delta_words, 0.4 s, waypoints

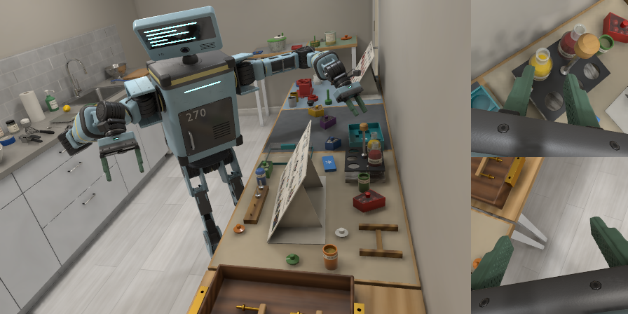R -433 482 958, 16 77 -62, -96 -1 -26, 90. L 418 588 1391, 31 73 -61, -90 1 -44, 34. Base. Camera 1682, -8 45 89, 98 17 0

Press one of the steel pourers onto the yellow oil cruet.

R right 0 L left 89 up 34 away 16 tipaway 1 cw 6 tipleft 1 B500500500
